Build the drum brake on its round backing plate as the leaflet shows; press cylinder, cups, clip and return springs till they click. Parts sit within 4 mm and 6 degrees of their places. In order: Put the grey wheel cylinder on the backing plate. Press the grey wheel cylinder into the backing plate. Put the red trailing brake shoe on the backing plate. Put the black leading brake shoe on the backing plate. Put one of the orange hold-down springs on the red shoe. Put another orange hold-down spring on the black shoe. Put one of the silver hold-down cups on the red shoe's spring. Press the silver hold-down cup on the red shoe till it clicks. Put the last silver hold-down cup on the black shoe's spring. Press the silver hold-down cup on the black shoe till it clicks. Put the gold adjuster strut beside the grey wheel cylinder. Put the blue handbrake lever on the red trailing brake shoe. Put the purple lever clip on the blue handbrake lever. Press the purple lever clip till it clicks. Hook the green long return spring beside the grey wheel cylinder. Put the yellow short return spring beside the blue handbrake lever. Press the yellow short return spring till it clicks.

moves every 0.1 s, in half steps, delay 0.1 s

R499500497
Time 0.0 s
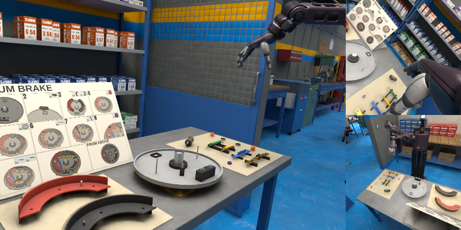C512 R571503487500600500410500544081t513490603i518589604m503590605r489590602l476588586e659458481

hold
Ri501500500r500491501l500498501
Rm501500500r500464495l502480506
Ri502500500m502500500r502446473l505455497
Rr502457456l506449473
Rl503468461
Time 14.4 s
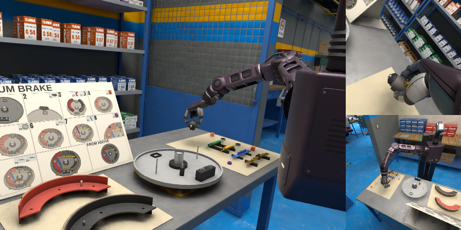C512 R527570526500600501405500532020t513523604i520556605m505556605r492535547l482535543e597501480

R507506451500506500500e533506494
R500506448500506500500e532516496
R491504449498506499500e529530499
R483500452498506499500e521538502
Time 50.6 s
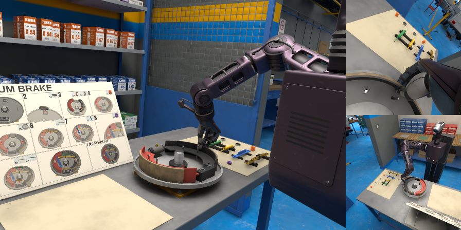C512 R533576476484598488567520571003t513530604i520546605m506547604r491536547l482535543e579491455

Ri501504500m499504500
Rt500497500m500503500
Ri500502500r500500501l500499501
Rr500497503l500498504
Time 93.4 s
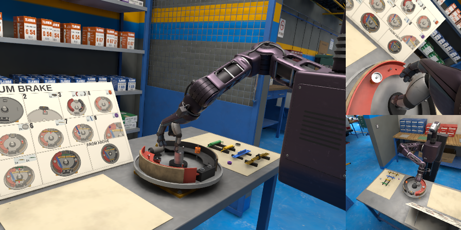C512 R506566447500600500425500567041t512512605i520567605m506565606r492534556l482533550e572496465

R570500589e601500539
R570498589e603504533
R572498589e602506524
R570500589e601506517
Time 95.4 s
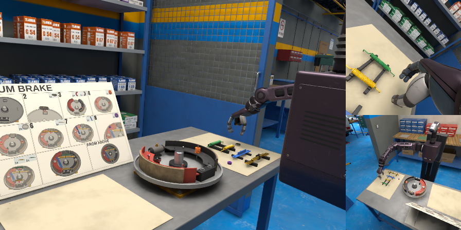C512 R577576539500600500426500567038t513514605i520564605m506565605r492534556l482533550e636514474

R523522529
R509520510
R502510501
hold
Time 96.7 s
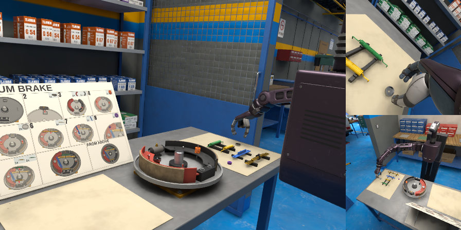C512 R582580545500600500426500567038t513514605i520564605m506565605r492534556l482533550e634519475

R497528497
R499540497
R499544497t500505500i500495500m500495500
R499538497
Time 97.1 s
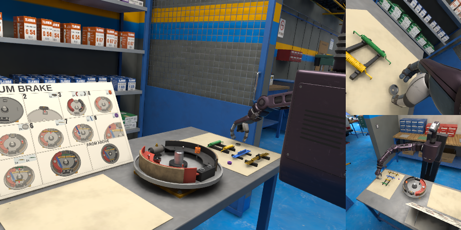C512 R582586545500600500426500567038t513514605i520564605m506565605r492534556l482533550e632521476

R501526498t500505500i500495500m500494500
R499512497t500505500i500494500m500494500
R500504496t500505500i500494500m500494500
Rt500506500i500494500m500494500
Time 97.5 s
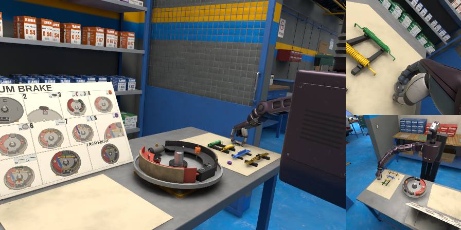C512 R582591545500600500426500567025t512519605i520557606m505557606r492534556l482533550e631525476

Rt500506500i500494500m500494500
R498502499t500502500i500494500m500496500
Rt501507498i500498499m500498499l500500499
Rt501511497i499497498m500497498r500500498l501500498
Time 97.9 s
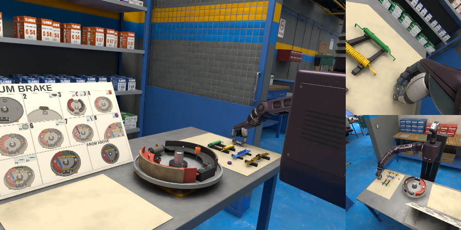C512 R582591545500600500426500567019t512520606i520551606m506552606r492534556l482533550e631525476

Rt501512497
Rt501512498i499496499m499496499r500500497l501500498
R499492497l500500498
R499472497
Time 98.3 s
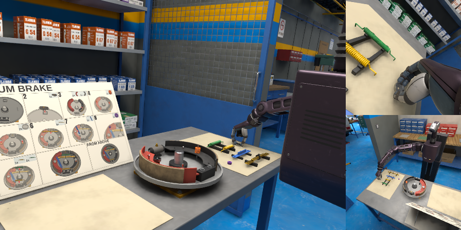C512 R582591545500600500426500567018t512522605i520553606m505553606r492534553l483533548e631525476

R491450485i499494499m500494498r500500498l500500498
R476434464
R458436440e525446491
R442454418i499494498r500501498l500501498e523458492
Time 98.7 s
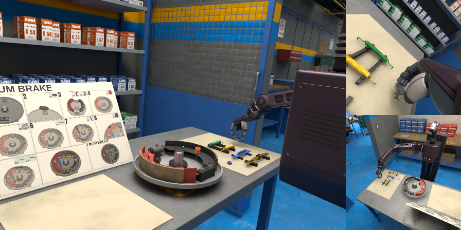C512 R579581541500600500426500567018t512522605i520553606m505553606r492533551l482533546e634520475

R432470406e516474493
R430476401
R430478401
R430476402r499501499l500501499
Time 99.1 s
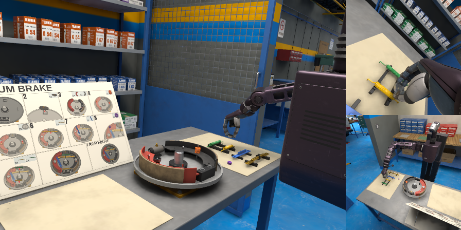C512 R565575522500600501426500567018t512522605i520552606m505553606r492534549l482534544e638513474

R430476402
R428478402e464478509
R428478402
R430478402
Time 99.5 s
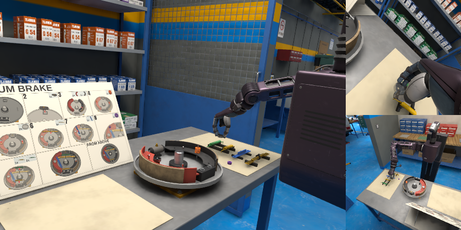C512 R551570502500600501426499567018t512522605i520552606m505553606r491535548l482535543e634509475

R430480402
R430482402
R431488405e422480507
R437494412
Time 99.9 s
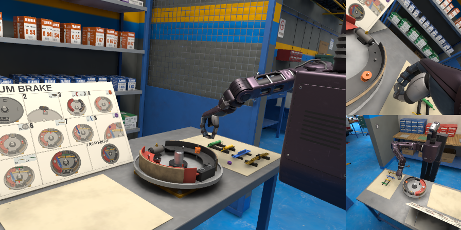C512 R537567483500600500426500567018t512522605i520552606m505553606r491535548l482535543e621506477

R452504431
R472516458
R489518480t500510497
hold
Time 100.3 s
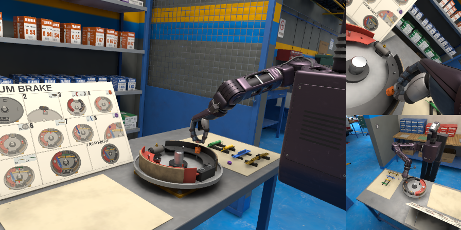C512 R528568471500600500426500567018t512522605i520552606m505553606r491535548l482535543e608504478

R499502497
hold
hold
R502500496
R502502496
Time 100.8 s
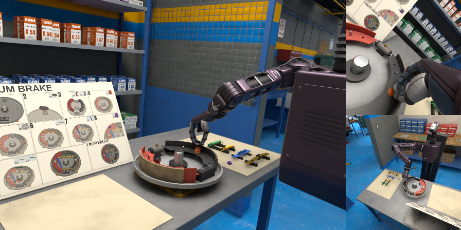C512 R528569471500600500426500567018t512522605i520552606m505553606r491535548l482535543e607505478

R502506496
R499510497
R499508497
hold
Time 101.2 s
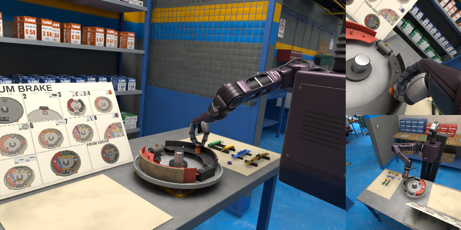C512 R528570471500600500426500567018t512522605i520552606m505553606r491535548l482535543e607506478

hold
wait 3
R501502498
hold
hold
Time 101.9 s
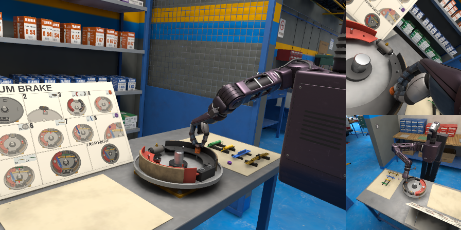C512 R528571471500600500426500567018t511522605i520552606m505553606r491535548l482535543e607506478

R499498497
R499498497
hold
R499504497
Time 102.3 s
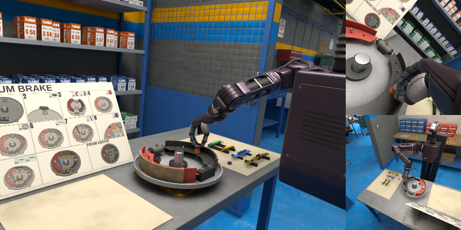C512 R528571471500600500426500567018t511522605i520552606m505553606r491535548l482535543e607507478

R499508497
hold
hold
hold
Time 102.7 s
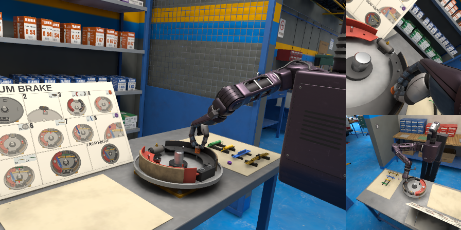C512 R528572471500600500426500567018t511522605i520552606m505552606r491535548l482535543e606507478

Rt501505499i500498499m500497498
Rt500499500i500499500m500499500
Rt500498500i500502500m500502500
R501500498t500496500i500504500m500504500
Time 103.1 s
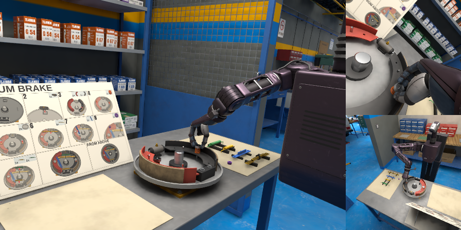C512 R528572471500600500426500567020t511520605i520553606m505553606r491535548l482535543e606507478

Rt500495500i500508500m500508500r500500502l500500501
Rt501497500m500506500r500499504l500498502
Rt501501500i500504500l501498503
Rr500500503l500499502
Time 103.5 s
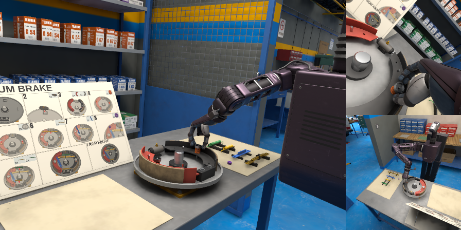C512 R528572471500600500426500567031t512516605i520560606m505560606r491534551l482534545e607507478

R499494497i500499500r500500502l500500502
R502484496
R504482495t500507500i500494500m500494500r500499503l501500503
Ri500493500
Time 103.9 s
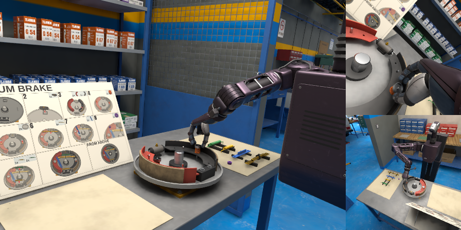C512 R528571471500600500426500567029t512519605i520559606m505560606r491534554l482533547e607507478

Ri500493499m500494499
Rt500506499i500494499m500494499l500500501
Rt501506498m500496498r500500499
Rt502518493i499492497m500491496r500500498l500500499
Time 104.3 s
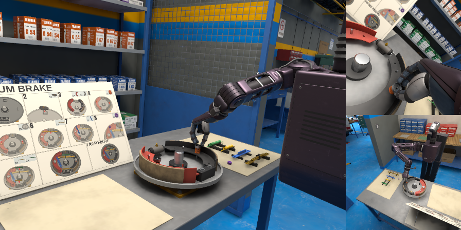C512 R529570471500600500426500567012t512527604i520551605m505552605r491533556l482533550e608506478

Rt501505498i499498499m500497499r500500499l501500500
Rt502515494i499493497m500493497r500501498l500500499
Rt503521488i498489495m499490495r500500497l500500498
Rt499492504i501503502m500503503r500500501l500500501
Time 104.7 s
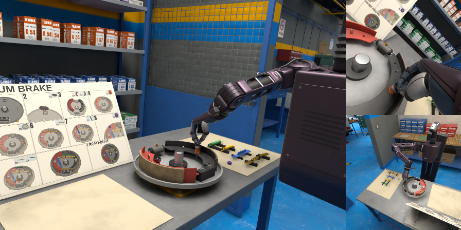C512 R529570471500600500426500567000t514539600i519546603m505545602r491534554l482533549e607506478

Rt499491504i500503502m500504503r500500501l500500501
Rt499488505i500503502m501506504r500500502
R499502497m501503501r500500501l500500501
R499510497
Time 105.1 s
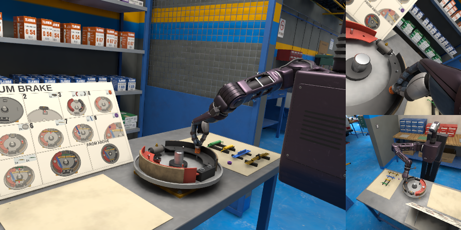C512 R529570471500600500426500567005t513531604i520549605m505549605r491534555l482533550e607506478

R499514497
R501514498
R501518498t500499500
R501520498
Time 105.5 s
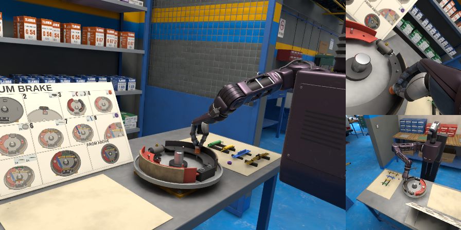C512 R528571471499600501426499567007t512530604i520549606m505549605r491534555l482533550e607507478

R502520496
R502520496i501501500m500502501
Re494502500
Rt501499500
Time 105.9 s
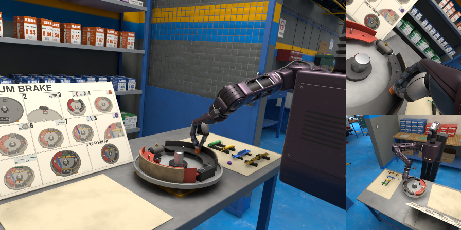C512 R528571471498600501426498567007t512529604i519549605m505549605r491534555l482533550e607507478

Ri501501500
R502516496
R505496498t501500500i501502500
R516476504t501503499i500501500m500500501
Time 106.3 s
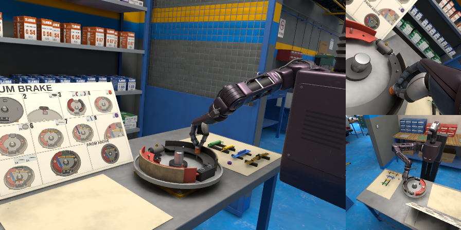C512 R528571471499600501426499567008t512529604i520549604m505549604r491534555l482533550e607506478

R547470521t501500500i500502500m500502500
R584476538t500495501i500505501m500505500
R606494547t499490501i500508501m500509500e621506484
R608504548
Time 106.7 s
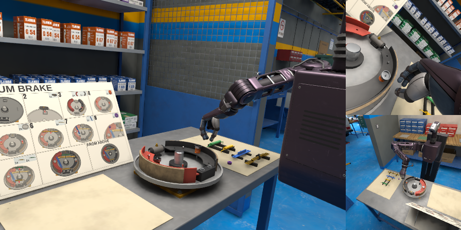C512 R540567476500600500426500567014t513527604i520553605m505553605r491534555l482533550e619505477

R605512549
R605514549t500498500
R605516549
R605516549501500498500
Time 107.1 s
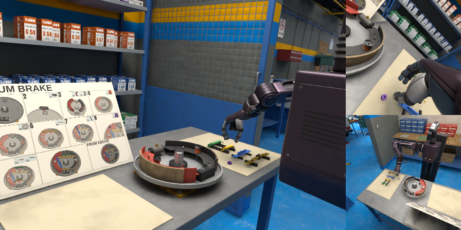C512 R562569487499600500425499567026t512521605i520558606m505559605r491534555l482533550e644510471

R603518548
R603518550
R597516548
R587516542
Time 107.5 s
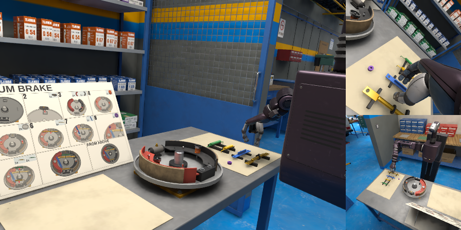C512 R584573497500600500425500567026t512520605i520558606m505559605r491534555l482533550e662518459

R556520527
R527524513
R507518503
hold
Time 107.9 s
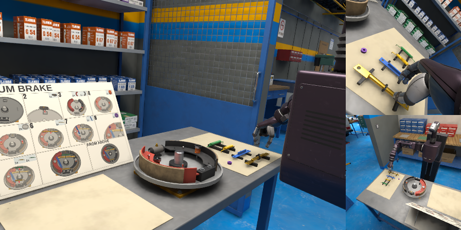C512 R594577502500600500425500567026t512520605i520558606m505559605r491534555l482533550e668522453

hold
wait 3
R496498500
hold
hold
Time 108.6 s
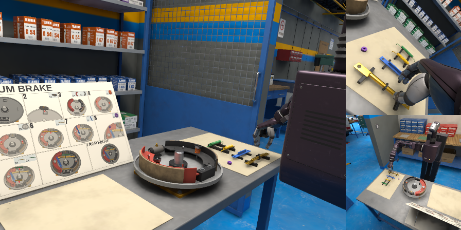C512 R594577502500600500425500567026t512520605i520558606m505559605r491534555l482533550e668522453

hold
R498514499
R498530499
R498542499
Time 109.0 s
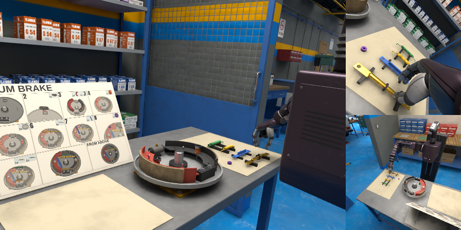C512 R594579503500600500425500567026t512520605i520558606m505559605r491534555l482533550e668522453

R498544499t500506500i500494500m500495500
R498538499
R498528499t500506500i500494500m500495500
R499514497t500505500i500494500m500495500
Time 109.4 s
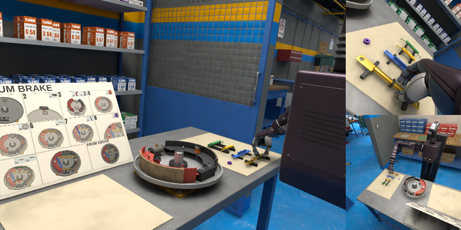C512 R594587503500600500425500567016t512525605i520553606m505555605r491534555l482533550e666522455

R497506497t500505500i500494500m500495500
Rt500505500i500493500m500495500
R498500499i500497500m500494500
Rt500500499i499499499m500494500
